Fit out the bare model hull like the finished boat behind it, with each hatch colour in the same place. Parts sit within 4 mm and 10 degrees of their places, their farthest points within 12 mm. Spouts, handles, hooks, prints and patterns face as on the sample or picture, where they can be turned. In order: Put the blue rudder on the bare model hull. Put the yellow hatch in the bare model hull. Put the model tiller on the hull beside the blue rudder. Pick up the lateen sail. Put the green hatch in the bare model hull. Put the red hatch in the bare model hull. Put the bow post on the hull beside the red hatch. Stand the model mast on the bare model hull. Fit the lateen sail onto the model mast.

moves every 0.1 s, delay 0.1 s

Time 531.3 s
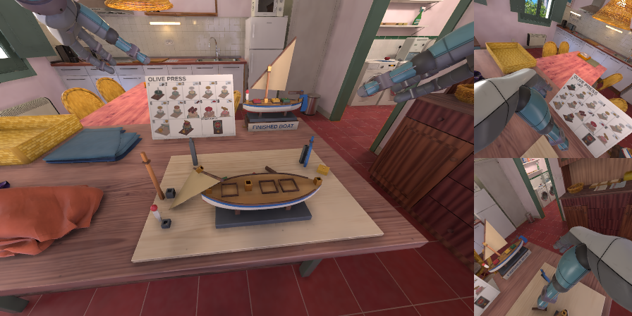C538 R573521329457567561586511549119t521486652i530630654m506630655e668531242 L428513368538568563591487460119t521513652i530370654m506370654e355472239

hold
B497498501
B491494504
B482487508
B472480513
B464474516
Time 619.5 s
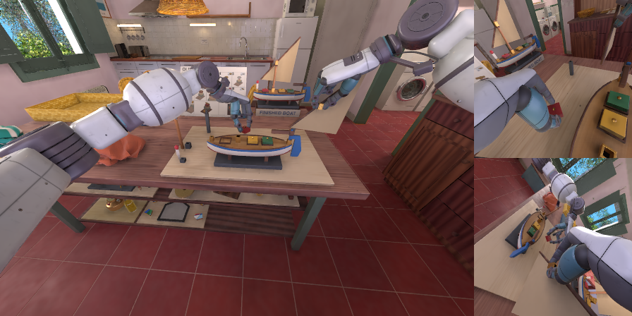C538 R572546383499591542401493512001t522544653i524575655m509556579e652542274 L506572407526595483438503422017t521469653i523417655m509445585e398551318

L469466499500482500500t500498500m500500503
L467473490500482500500t501495499i501504499
L466480482500483500500t501496499m500500501e463486479
L469488472500483500500i500503500m500500499e461489476
L475494464500483500500t500496499i500505499e463493475
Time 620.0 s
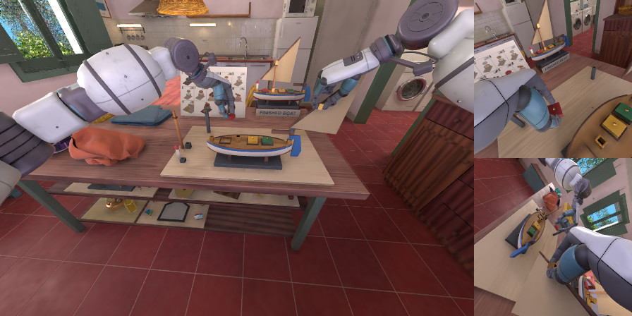C538 R572546383499591542401493512001t522544653i524575655m509556579e652542274 L490559401530595493467503406017t522469653i523417655m509445587e380544308

L487502459500484500500t500494499i500506499m500500498e470498478
L497505459500485500500t500496500i501505499m500500498e480498484
L505511463499488500500t500497500e488500490
L509513470499491500500i500503499
L509515480499493501500t500497500m500500502
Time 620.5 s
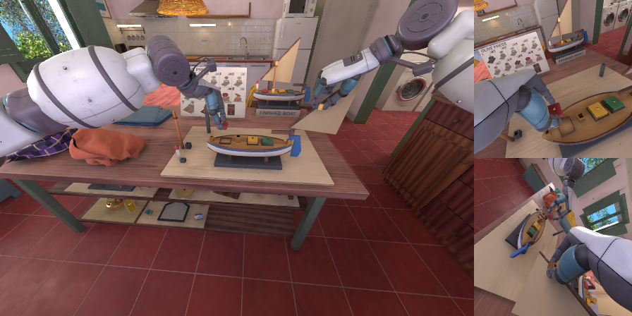C538 R572546383499591542401493512001t522544653i524575655m509556579e652542274 L487562383532595501490504401017t522469653i523418655m509445585e370543301

L507516488499495501500t500498500i500502500
R500500500 L504514495m500500503
L501511498i500502500m500500503
L500506500499500500500
L500502500m500500502
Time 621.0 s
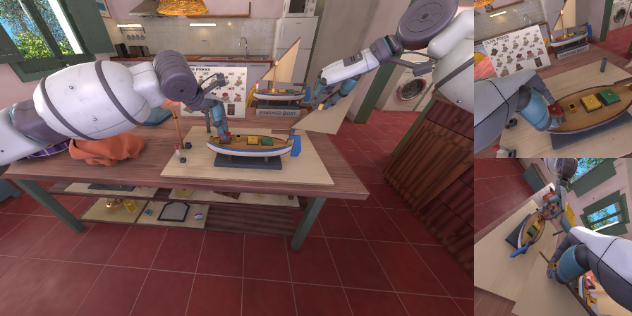C538 R572547383499591542401493512001t522544653i524575655m509556579e652542274 L490570378531595502496503400017t521469654i523417655m509446589e370546300

hold
hold
Lm500500501
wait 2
L499502500501500499500
L499504499
L499505499501500499500
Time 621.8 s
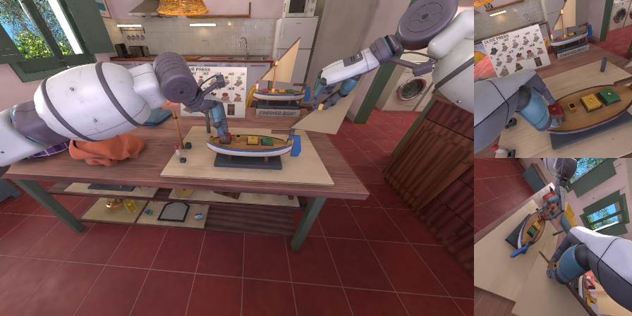C538 R572547383499591542401493512001t522544653i524575655m509556579e652542274 L489570378532595502496503400017t521469654i523417655m509446591e370547300

L499503499
L499503499500500499500
L500503500
L500504500
L500504500
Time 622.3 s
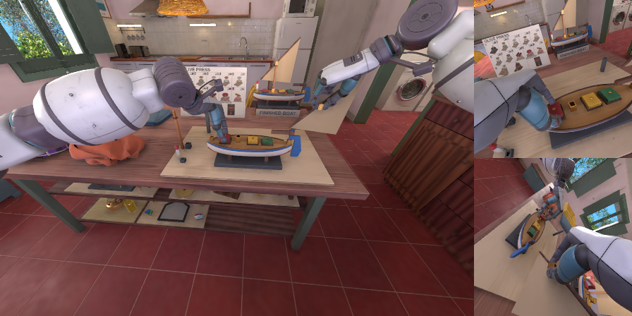C538 R572546383499591542401493512001t522544653i524575655m509556579e652542274 L489572378533594503496504400017t522469654i523417655m509446591e369548299

L500505500
L500506500
hold
hold
hold
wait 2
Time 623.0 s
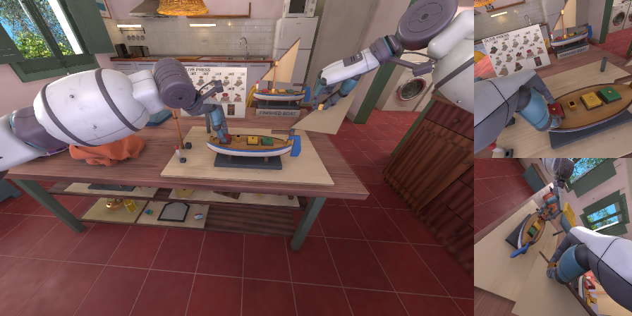C538 R572547383499591542401493512001t522544653i524575655m509556579e652542274 L489572378533594503496504400017t522469654i523417655m509446591e369549299

L500503500
L500501500
L500500500500502499500
L499499500500503497500
hold
L499500500500501499500
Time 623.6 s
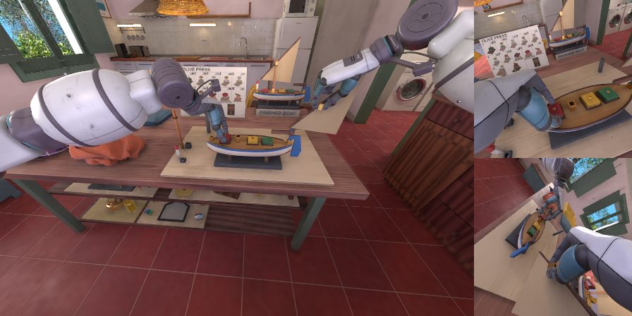C538 R572547383499591542401493512001t522544653i524575655m509556579e652542274 L489571378536593502494504400018t522469654i523417655m509446591e368549298

L500502500
L500503500e500498500
L500503500e500498500
L500504500e500500500
L500505500
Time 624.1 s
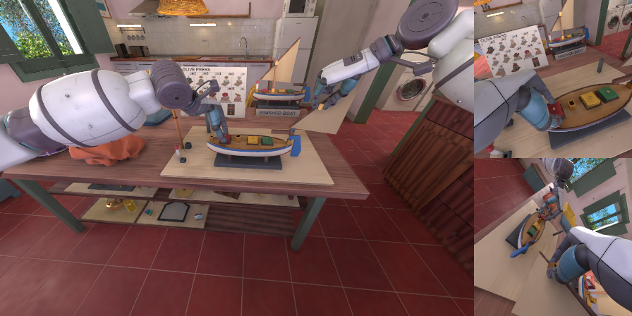C538 R572546383499591542401493512001t522544653i524575655m509556579e652542274 L489572378536593502493505400017t522469654i523417655m509446591e367549298

L500505500
hold
L500501500
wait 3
Lt499499500i500501500
Lt500499500i500499500
L500500500t500501500
Lt500501500i500499500
Lt500502500i500499500
Lt500502500i500498500
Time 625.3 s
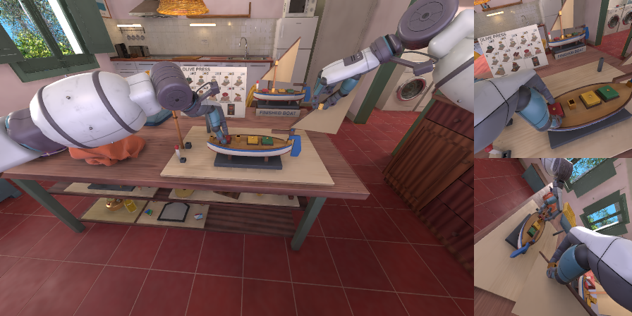C538 R572546383499591542401493512001t522544653i524575655m509556579e652542274 L489573377536593502493504400020t522471654i523415655m509446591e367549297

Lt500505500i499495500
Lt500507500i499492500m500500501
Lt500504499i499494499m500500502
hold
hold
L498494500t499498500i500502500
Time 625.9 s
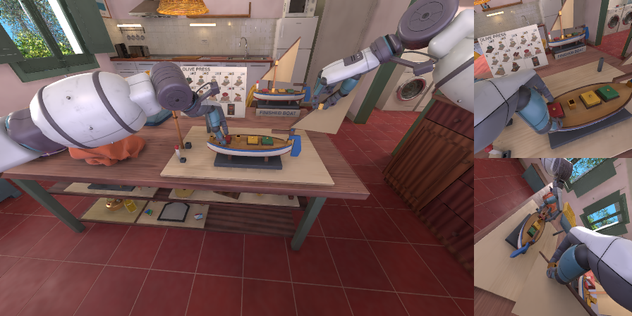C538 R572546383499591542401493512001t522544653i524575655m509556579e652542274 L489573377536593502493504400029t522476653i522408655m509446592e367549297

L495487500t500494500i501504500
L487480499500498499500t500499500i500500501
L478478498500497498500t500497500i500502500
L464480496500495496500t500501500i499500500e475492475
L452486495500492495500i500501500e467494465
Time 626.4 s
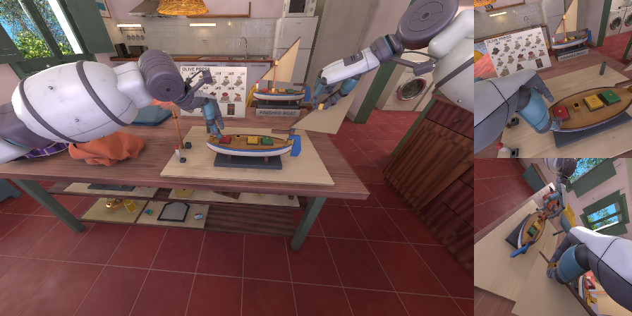C538 R572546383499591542401493512001t522544653i524575655m509556579e652542274 L482564377538593503497505400025t522473653i522410655m509446592e361546291

L445492494500490494500e464498458
L444497493499490493500e465501455
L444501494499489492500e467501452
L445507494499489492500e470501451
L446511495500489493500
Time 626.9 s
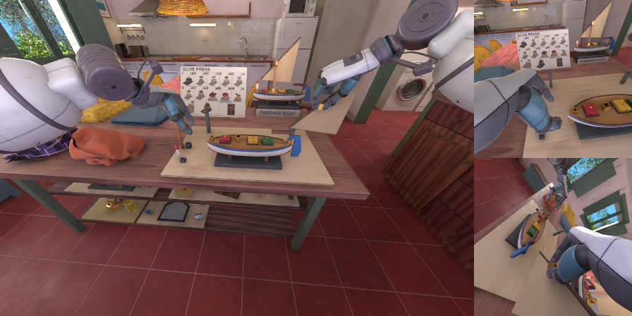C538 R572547383499591542401493512001t522544653i524575655m509556579e652542274 L457562374547588510514504401025t522474653i522410655m509446592e347546272

L449518495500490493500
L461527498500491494500
L475533502499492495500
L492533504499494496500
L503528505500496498500
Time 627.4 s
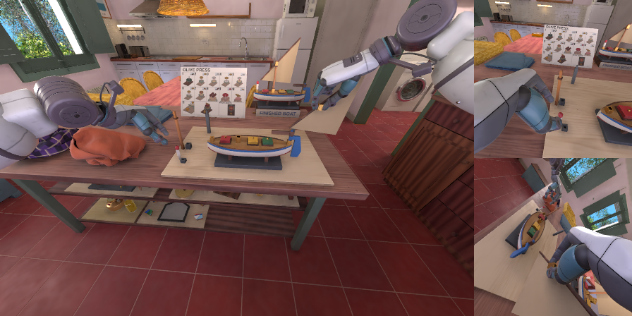C538 R572547383499591542401493512001t522544653i524575655m509556579e652542274 L435573373555581519531501405025t522474653i522410655m509446592e337547252

L508520504500497499500
L507512502
L504506501
hold
hold
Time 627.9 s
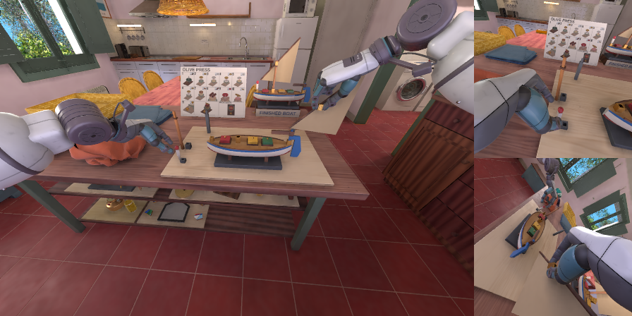C538 R572547383499591542401493512001t522544653i524575655m509556579e652542274 L437583375556580521536499407025t522474653i522410655m509446592e337550253

hold
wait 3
L503504502500502500500t500497500i501505500
L506508503500504500500t500496500i501506500
L507512504499505500500t500496500i501506500e502501506
L507512504499504500500t499496500i500506500
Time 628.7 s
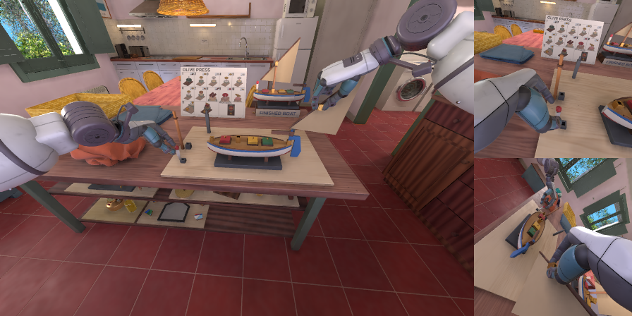C538 R572547383499591542401493512001t522544653i524575655m509556579e652542274 L438585376557580519532499405020t522471653i523415655m509446592e338551254

L506509503t499497500i500506500
L505507502t500496500i501506500
Lt500496500i501506500
Lt500496500i501506500
Lt500496500i500506500
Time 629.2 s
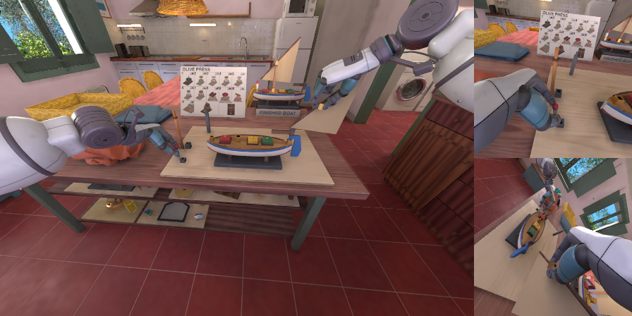C538 R572546383499591542401493512001t522544653i524575655m509556579e652542274 L441588377557580517529499404011t521466653i524423655m509446593e339552257

Lt500496500i500506500
Lt500496500i501506500
Lt500496500i501506500
Lt500495500i501506500
Lt500497499i500504498
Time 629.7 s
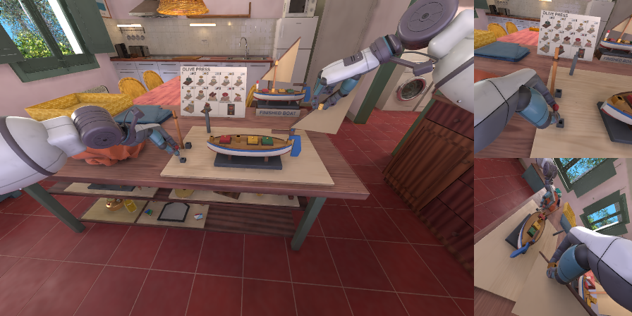C538 R572546383499591542401493512001t522544653i524575655m509556579e652542274 L441588377557580517530499404002t521461653i525431656m509446593e339552257

Lt501491497i502510496m500500497
Lt502484495i503516493m500501496
Lt502482494i503517493
L500496500i503517493m500500496
L501490500m500500496
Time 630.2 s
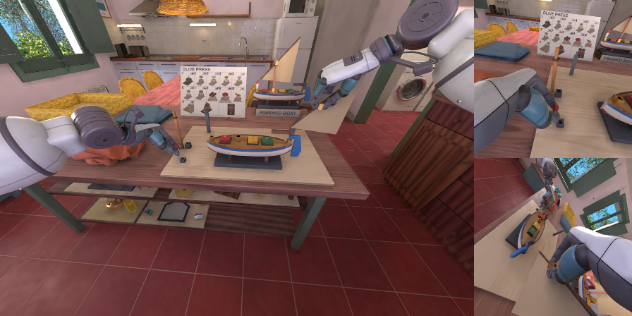C538 R572546383499591542401493512001t522544653i524575655m509556579e652542274 L441587376557580517530499404000t521459653i525433655m509446588e339552257

L504484500500501500500m500500496
L508479500500502500500t503484495m500500496
L517475501500504500500
L525473502500506500500m500500496
L534470503500508500500e513496526
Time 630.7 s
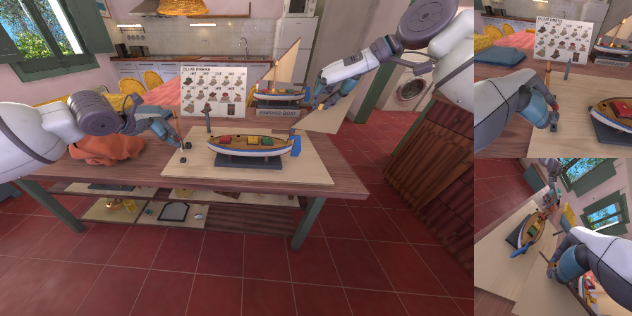C538 R572546383499591542401493512001t522544653i524575655m509556579e652542274 L446578377558580514525499403000t521459652i527433655m509446583e340551260

L539469503500509500500e516494530
L540469503501509500500m500499498e518494531
L538473503500508500500e518495530
L534477503500507499500e518496527
L531482502500506499500e516497523
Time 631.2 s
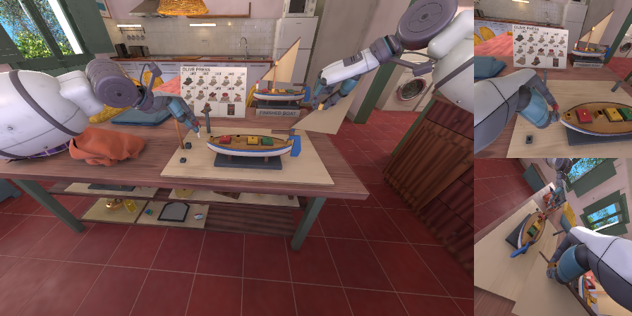C538 R572547383499591542401493512001t522544653i524575655m509556579e652542274 L466562378559580505510499401000t521459652i527433655m509445579e349548275

L525489501501504499500
L519497501500503500500t504484495m500499500
L510503501
Rt500509497i501494498 L504506500
L500505500
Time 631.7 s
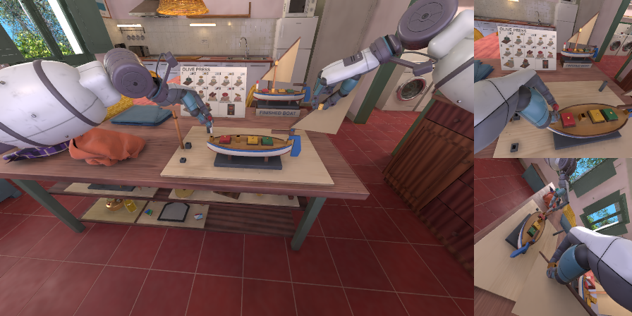C538 R572546383499591542401493512001t522544653i524575655m509556579e652542274 L476559379560580502504499400000t522459652i527433655m509444579e355548284

hold
hold
hold
Lt505483495
hold
hold
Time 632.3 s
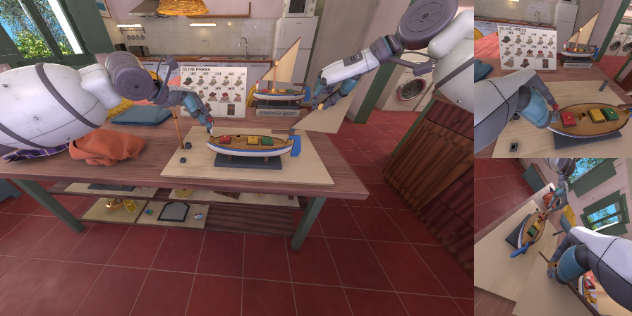C538 R572546383499591542401493512000t521545653i524575655m509556579e652542274 L476560379560580502504499400000t522459653i527433655m509444579e355548284

L500502500498499500500
L500504500496499501500
L500504501496499501500
L499503501497499501500
L499503500498499500500
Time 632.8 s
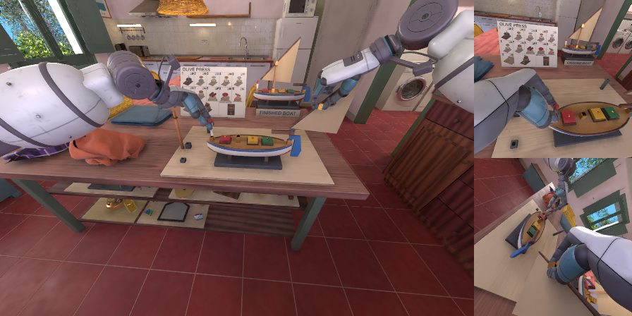C538 R572547383499591542401493512000t521545653i524575655m509556579e652542274 L476562379559581499506494400000t523459653i527433655m509444579e356548285

L500502500
L500503500
L500503500
L500503500
hold
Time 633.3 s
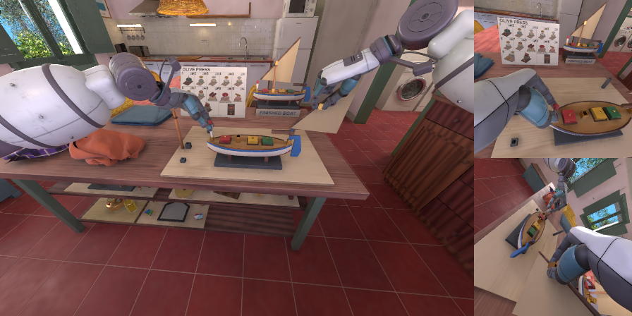C538 R572546383499591542401493512000t521545653i524575655m509556579e652542274 L476563379559580498506493400000t523459653i527433655m509444579e356549285

L500502500
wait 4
L500499500
L500496500
L500496500502501501500
L500498500503501501500
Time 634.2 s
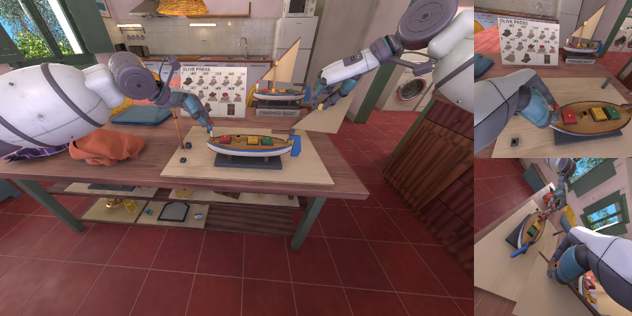C538 R572546383499591542401493512000t521545653i524575655m509556579e652542274 L476562379559581498506493400000t523459653i527433655m509444579e356549285

L499500500502501501500
L499501500
hold
L500502500
L500503500t505483495
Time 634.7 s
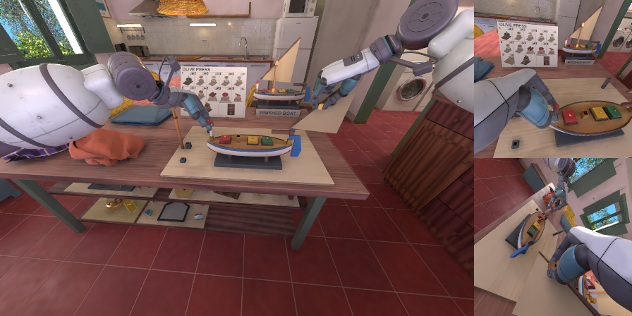C538 R572546383499591542401493512000t521545653i524575655m509556579e652542274 L475562379558581500505496400000t523459653i527433655m509444579e356549285

L500503500
L500503500
hold
hold
L500501500
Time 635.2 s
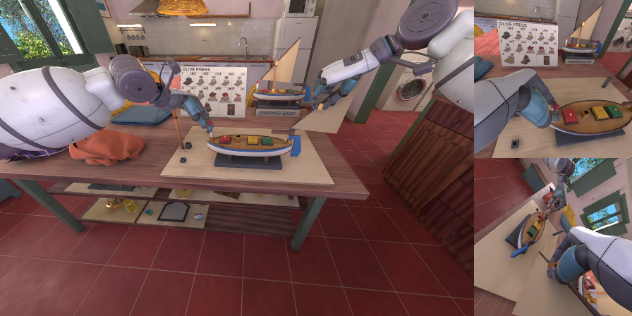C538 R572546383499591542401493512000t521545653i524575655m509556579e652542274 L475564379558581500505496400000t524459653i527433655m509444579e356549285

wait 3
Rt501507498 L500503500500501499500
L500505500501503499500
L500506501501504499500
L500507501500504499500e497500497
L500508500500504499500
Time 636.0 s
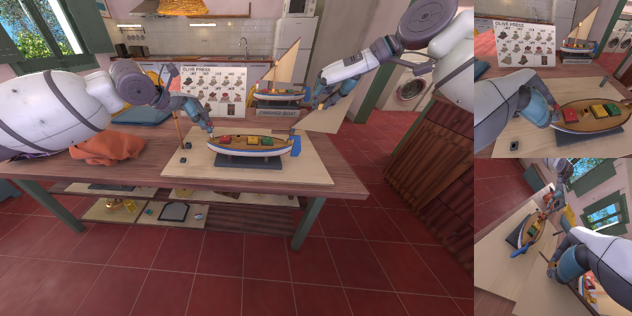C538 R572546383499591542401493512000t522545653i524575655m509556579e652542274 L475565379559580498501497400000t524459653i527433655m509444579e355550284

L500508500500503499500
L500508500500502499500
L501508500
L501507500
hold
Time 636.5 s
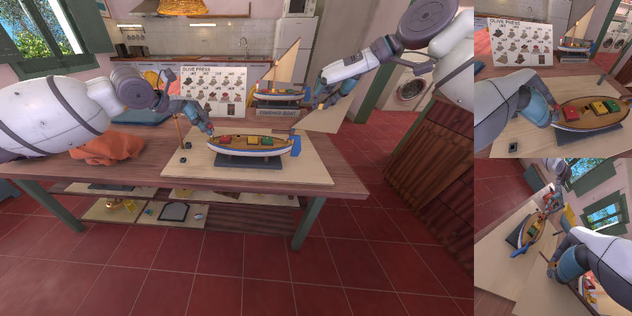C538 R572546383499591542401493512000t522545653i524575655m509556579e652542274 L475567379561579496497497400000t525459653i527433655m509444579e354551283

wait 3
L501503500t501491498i500509497
L500502500t499500500i500501500
Lt500501500i500499500
L500502500
Lt500501500i500499500
Lt500501500
Lt500505500i500495500m500500501
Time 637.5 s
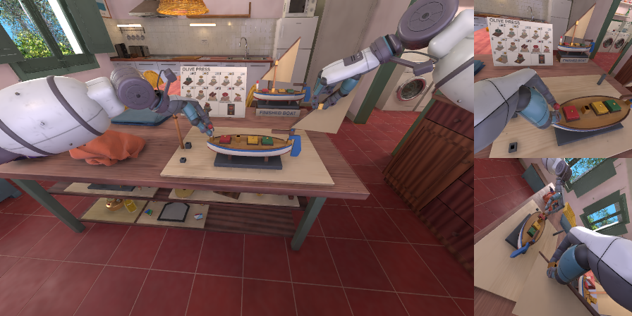C538 R572546383499591542401493512000t522545653i524575655m509556579e652542274 L475568379560580496497497400004t525462653i527431655m509444579e354551283

L500500500501500500500t498508500i498488499m500501506
Lt497505500i497489499m500502509
Lt497501500i497493500m500502509
Lm500500507
Lt499497500
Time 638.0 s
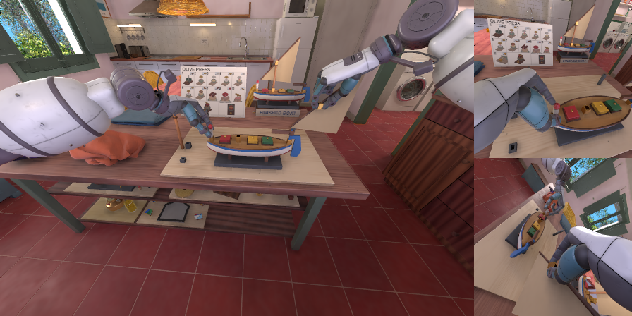C538 R572546383499591542401493512000t522545653i524575655m509556579e652542274 L475568379560580497497498400014t522467653i524419655m509447588e354551283

L500499500t500501500i500498500m499500503
L498495500t500505500i499494500m499500502
L494491500t500506500i499493500
L488485502
L482480505500501500500
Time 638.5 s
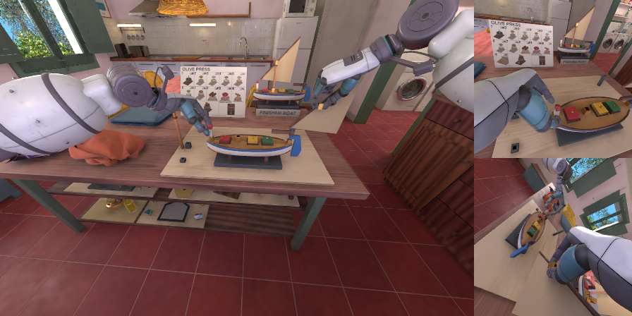C538 R572546383499591542401493512000t522545653i524575655m509556579e652542274 L473565379560580497497498400021t521471653i523413655m508446593e354550282

L473477511500503500500
L466477516500504500500
L461477519500505500500e496492495
L459478520500506500500e498492498
L459481520500506500500e499494499
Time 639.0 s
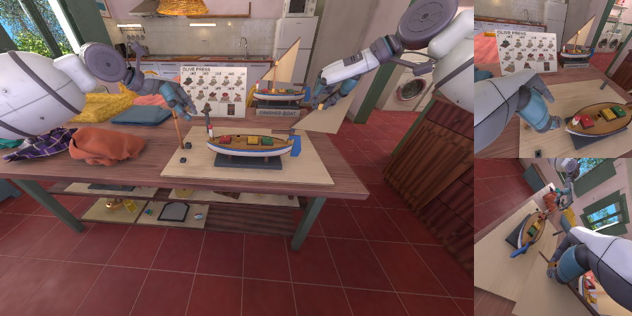C538 R572547383499591542401493512000t522545653i524575655m509556579e652542274 L457553386560580493490498400022t521472653i523412655m508446593e351547279

L460485520501506500500
L462489519501505500500
L467496517500504501500
L475504513
L484511509500501500500
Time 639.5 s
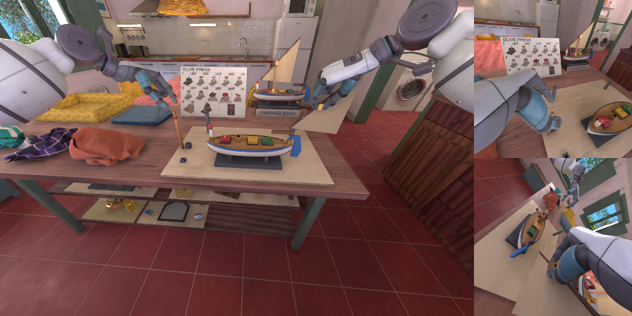C538 R572547383499591542401493512000t522545653i524575655m509556579e652542274 L437547395559580488481499402022t521472653i523412655m508446593e352546280

L491513504500501500500
L497510501
L500505500
hold
hold
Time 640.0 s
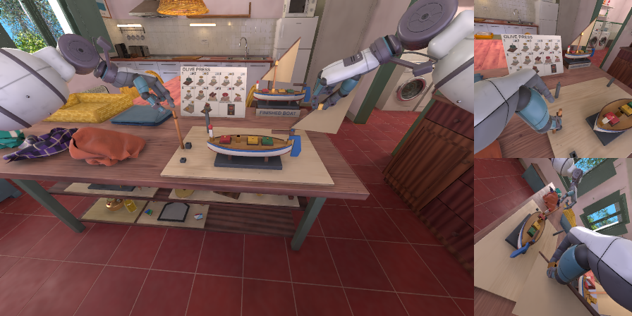C538 R572547383499591542401493512000t522545653i524575655m509556579e652542274 L434552397559580487480499402022t521472653i523412655m508446593e352548280

hold
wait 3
L504504500500503500500t500495500i500505500
L507508500500506500500t500494500i500506500
L509511501500506501500t500494500i500506500e505502506
L508511500500504501500t500496500i501506500e503501504
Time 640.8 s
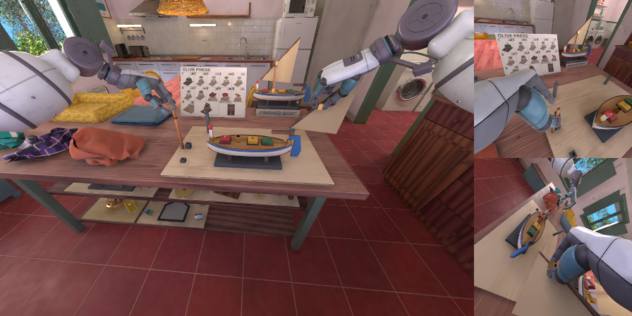C538 R572547383499591542401493512000t522545653i524575655m509556579e652542274 L436554397558580484475499403016t521467653i523416655m508446593e353549281

L507508499500503500500t500496500i501506500e502503502
L505507499i501506500e501503501
Lt500496500i501506500
Lt500496500i501506500
Lt500496500i501506500
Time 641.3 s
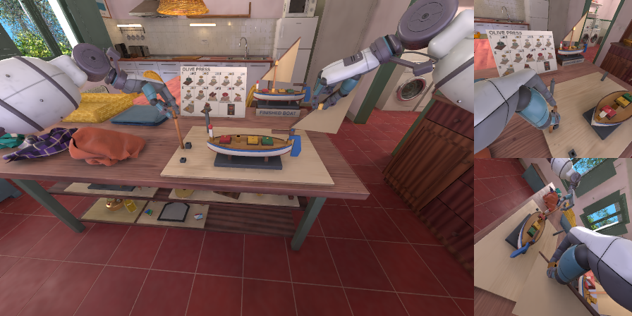C538 R572546383499591542401493512000t522545653i524575655m509556579e652542274 L438557397557580482471499404005t522461653i524426655m508446593e354550283

L500500499t499496500i500506500
Lt499496500i500506500
Lt500495500i500506500
Lt500499500i500503500
Lt501496499i501506498m500500499
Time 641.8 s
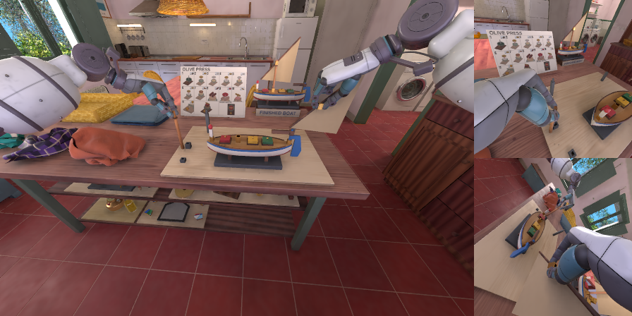C538 R572546383499591542401493512000t522545653i524575655m509556579e652542274 L438557396557580482471499404000t521457654i524432656m508446593e354550283

Lt501491497i502510496m501500496
Lt501487496i502512495
L500499500m500500496
L500495500t502487496i502512496m500500496
L500489500m500500496
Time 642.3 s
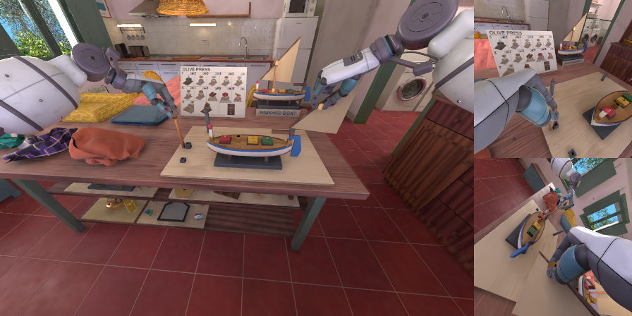C538 R572546383499591542401493512000t522545653i524575655m509556579e652542274 L438557396557580482471499404000t520456653i525434655m509446588e354550283

L501481500500499500500t502488497m500500496
L503474499500498500500
L506466498500498500500i502513496m500500496
L509461497500497500500e504484506
L514455495500496500500e505479507
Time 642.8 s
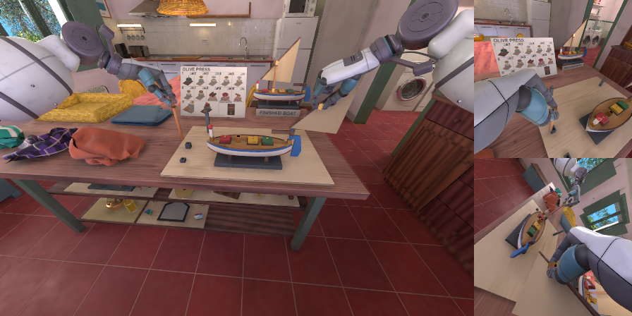C538 R572546383499591542401493512000t522545653i524575655m509556579e652542274 L440544396557580483474499404000t520456653i525433656m509446582e355546284

L519452493500495500500t503488496m500499498e505478506
L526453491500494500500
L531457489500494500500
L537464487501494500500
L543472486501493500500
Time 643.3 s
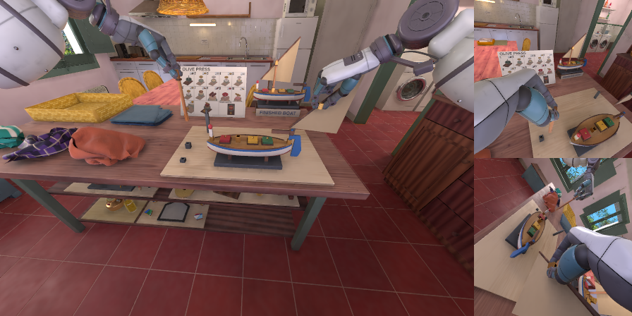C538 R572546383499591542401493512000t522545653i524575655m509556579e652542274 L453520392559580489484499401000t521456653i525434656m509445579e359535289

L547481484500493500500e513484512
L550487483500494500500e513483511
L551495482500494500500
L551501483500494500500
L549507484500495500500
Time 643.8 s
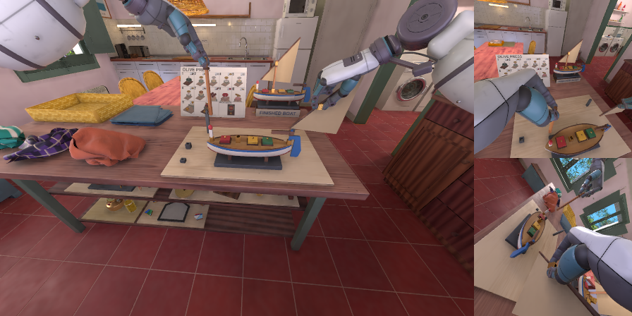C538 R572547383499591542401493512000t522545653i524575655m509556579e652542274 L479514384559580497496499400000t521456653i525434656m509445579e365528295

L545511485500495500500e517495514
L537516487500496499500e512499510
L529519489501497499500e508502507
L518523493500498500500
L510520497500499500500
